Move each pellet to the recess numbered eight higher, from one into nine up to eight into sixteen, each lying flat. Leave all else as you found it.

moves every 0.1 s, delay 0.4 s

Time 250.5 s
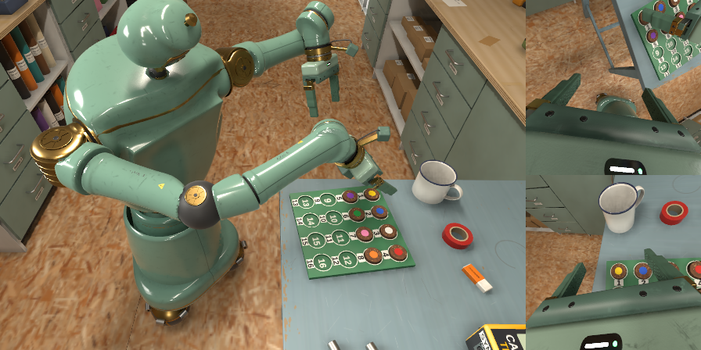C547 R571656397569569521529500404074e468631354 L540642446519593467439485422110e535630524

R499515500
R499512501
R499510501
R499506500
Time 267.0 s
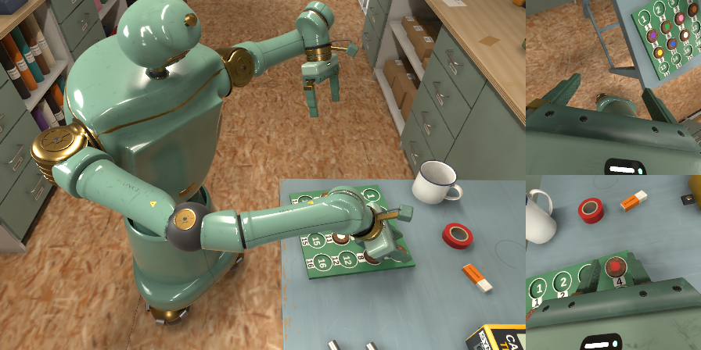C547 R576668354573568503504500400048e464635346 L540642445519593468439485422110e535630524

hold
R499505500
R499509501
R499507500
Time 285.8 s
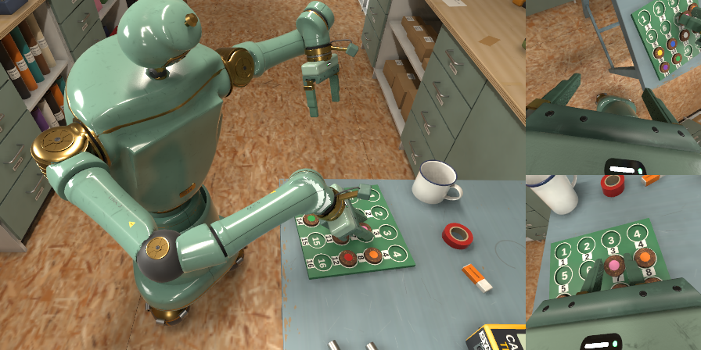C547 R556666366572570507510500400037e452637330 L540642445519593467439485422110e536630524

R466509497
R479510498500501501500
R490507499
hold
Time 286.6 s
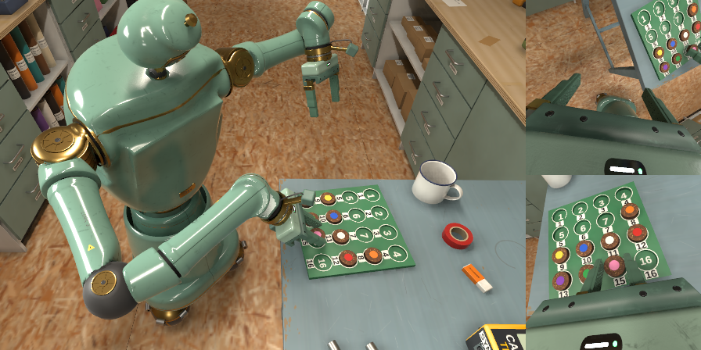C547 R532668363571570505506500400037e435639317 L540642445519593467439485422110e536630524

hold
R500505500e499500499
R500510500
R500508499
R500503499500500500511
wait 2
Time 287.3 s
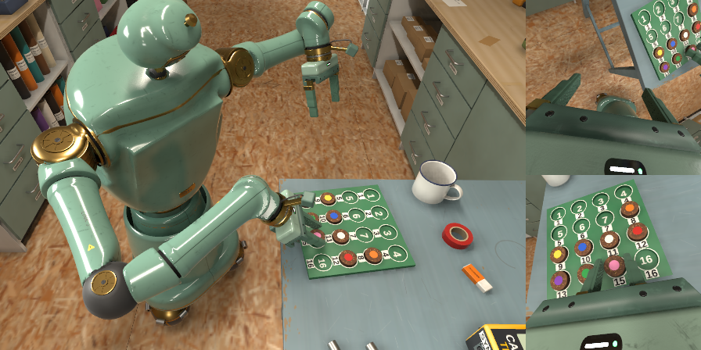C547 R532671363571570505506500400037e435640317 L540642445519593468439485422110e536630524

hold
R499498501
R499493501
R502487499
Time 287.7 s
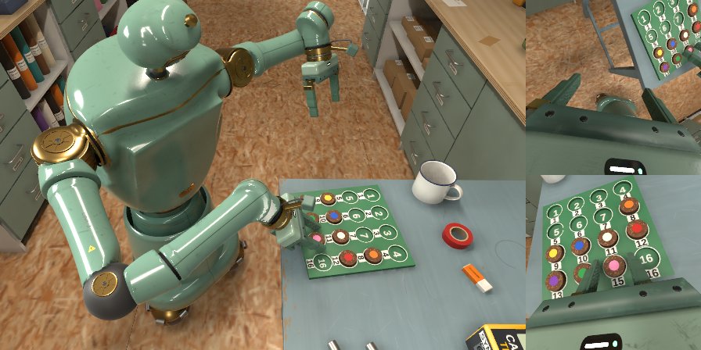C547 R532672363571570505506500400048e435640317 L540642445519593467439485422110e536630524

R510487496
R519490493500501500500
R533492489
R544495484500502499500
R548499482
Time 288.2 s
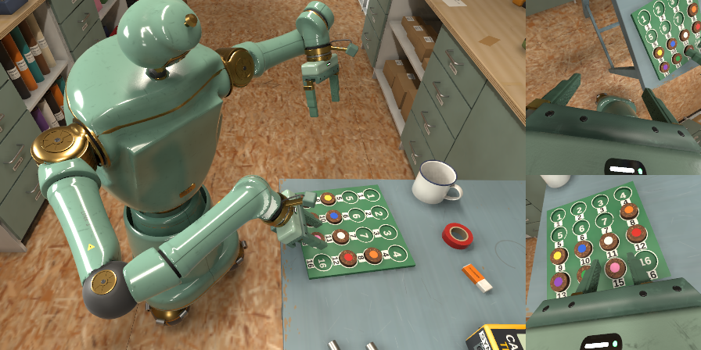C547 R534668362571570505506500400048e436638317 L540642446519593467439485422110e536630524

R546502483500502499500
R534506488
R521508493
R509505496499501499500
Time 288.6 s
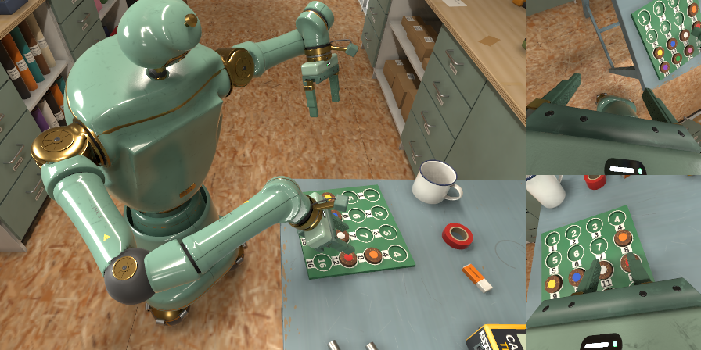C547 R551666356571570503504500400048e446637324 L540642446519593468439485422110e536630524

R502501498
hold
hold
hold
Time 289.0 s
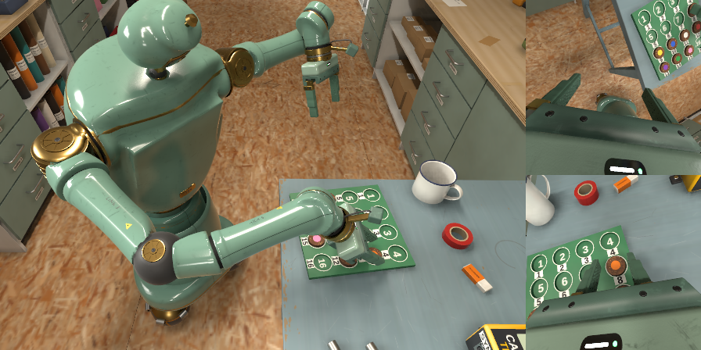C547 R562669352572570502503500400048e453637331 L540642445519593468439485422110e536630524

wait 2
R500504501
R500509502
R500507502
R499503501
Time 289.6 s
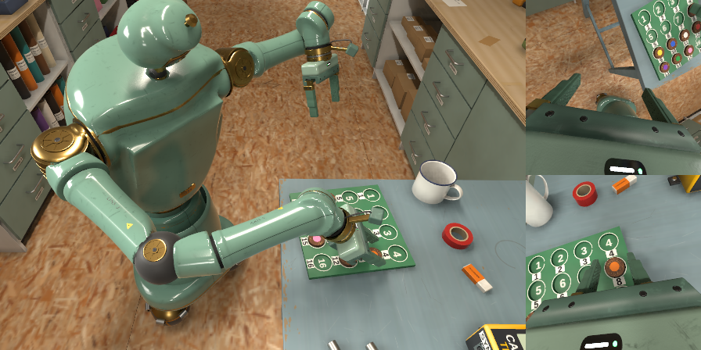C547 R562669352572569502502500400048e453638331 L540642446519593467439485422110e536630524

hold
hold
R500499500500500500485
hold
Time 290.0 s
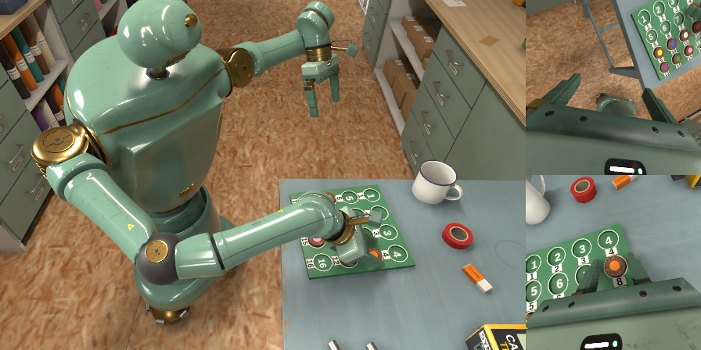C547 R562672352572569501502500400048e453639331 L540642445519593467439485422110e536630524

hold
hold
R499498500
R499493500
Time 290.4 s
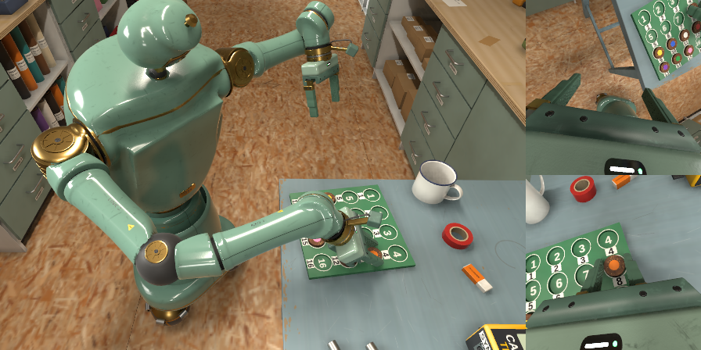C547 R562671352572569501502500400037e453639331 L540642445519593467439485422110e536630524

R498487500
R490485499
R481487498500501500500
R467491496500502500500
R457494495500503500500
R453499494501503500500
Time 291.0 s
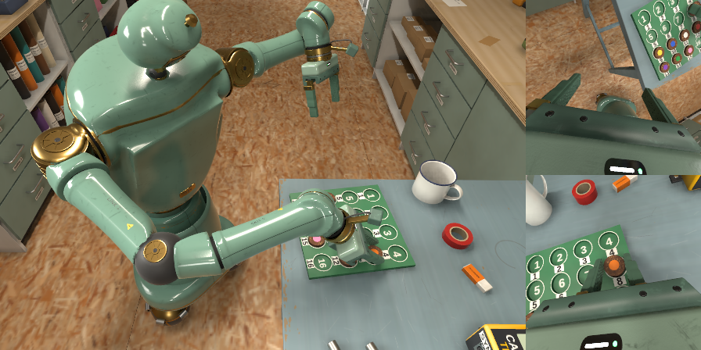C547 R561668352572569501502500400037e452637329 L540642446519593467439485422110e536630524

R455505495501502501500
R466509496500502501500
R479510498
R489507499
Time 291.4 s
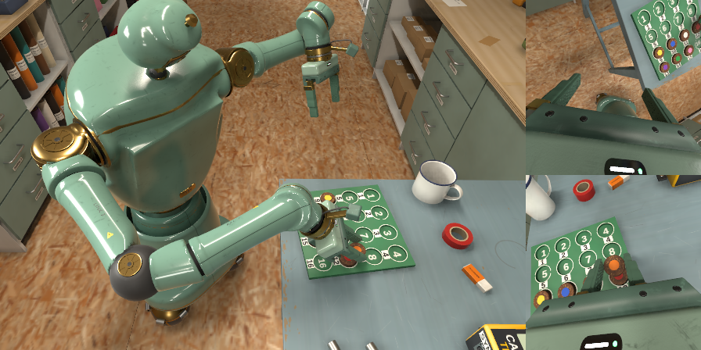C547 R546664350573568499499500400037e439637319 L540642445519593467439485422110e536630524

hold
hold
hold
hold
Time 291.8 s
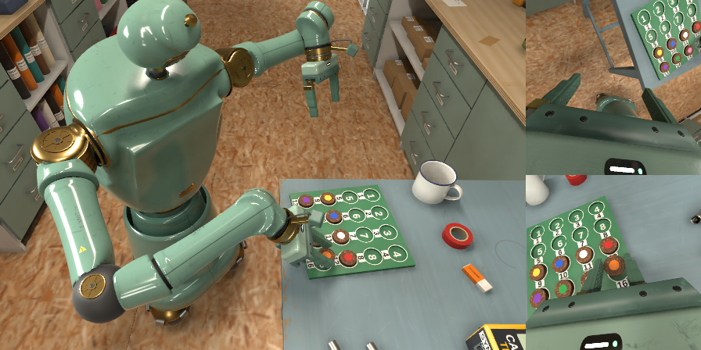C547 R534668348572569497496500400037e431639314 L540642445519593467439485422110e536630524

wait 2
R500501500
R500503499
R500506500
R500508500
R500506500
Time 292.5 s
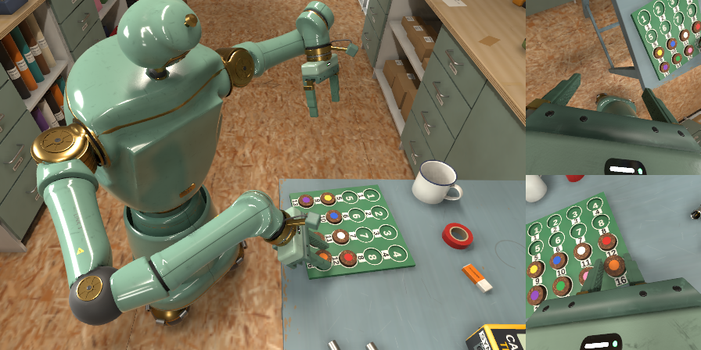C547 R533669348572569497496500400037e431639314 L540642446519593468439485422110e536630524

R499502500500500500511
R499500501
hold
hold
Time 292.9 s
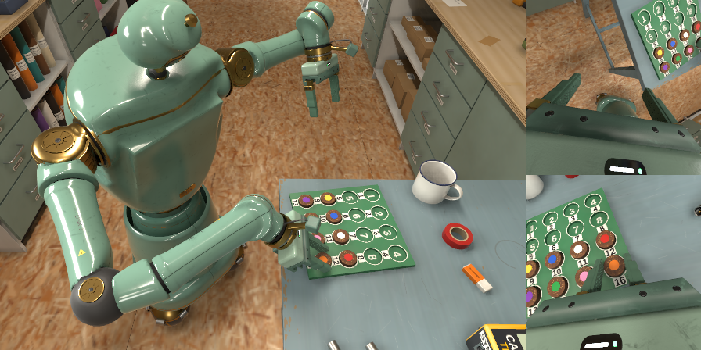C547 R534672348572569497496500400038e430641314 L540642445519593467439485422110e536630524

R500498500
R500492500
R499485500500500500513
R499482500
R497480500500500500520
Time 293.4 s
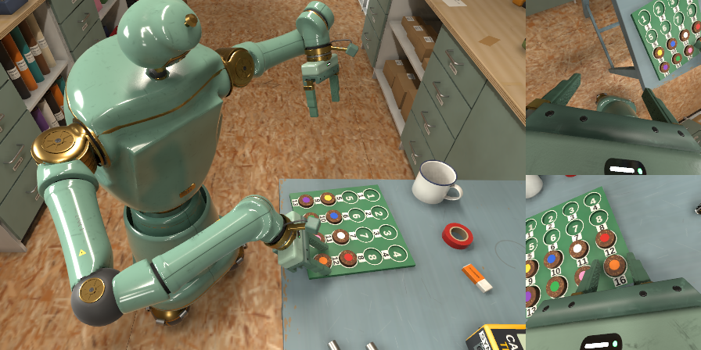C547 R533672348572569497496500400048e431641314 L540642445519593467439485422110e536630524

R492473501
R485465500500500500513
R479463501
R475465501500500500512
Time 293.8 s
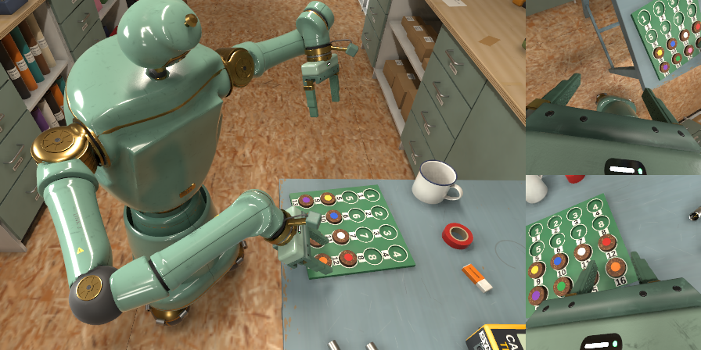C547 R533665348572569497496500400073e431636314 L540642445519593467439485422110e536630524

R472468501
R470472501500500501512
R475479501
R484486501
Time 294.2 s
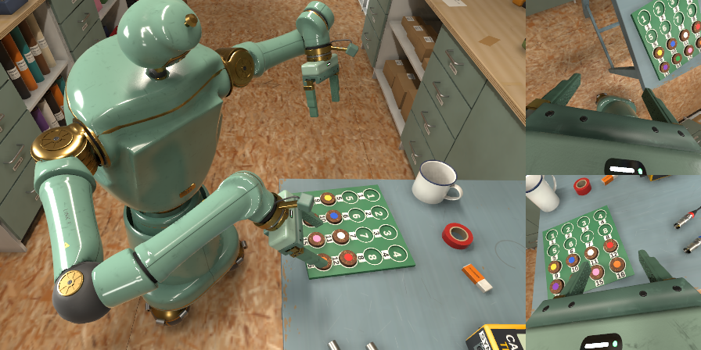C547 R526651348572569497496500400098e426628311 L540642445519593467439485422110e536630524

R492493500500500500500
hold
hold
hold
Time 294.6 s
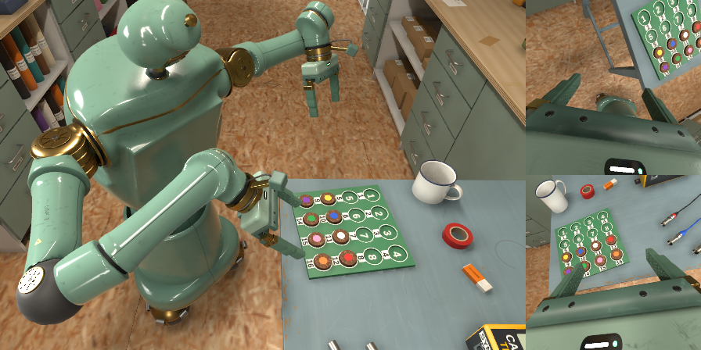C547 R515640349572569497496500400110e419622308 L540642445519593467439485422110e536630524

hold
hold
hold
hold
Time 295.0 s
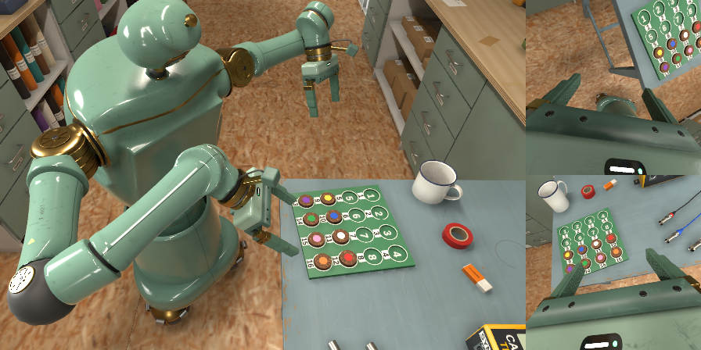C547 R514639349572569497496500400110e418622308 L540642445519593467439485422110e536630524

hold
hold
hold
hold
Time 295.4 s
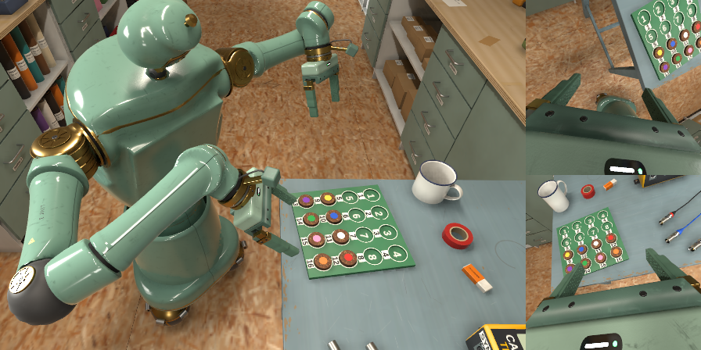C547 R514639349572569497496500400110e418622308 L540642445519593467439485422110e536630524

hold
hold
hold
hold
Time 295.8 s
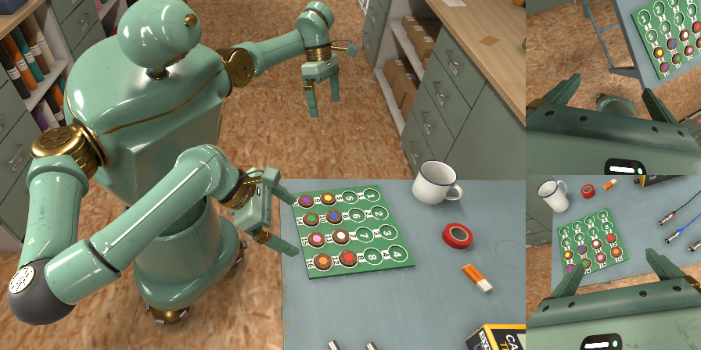C547 R514639349572569497496500400110e418622308 L540642445519593467439485422110e536630524

done
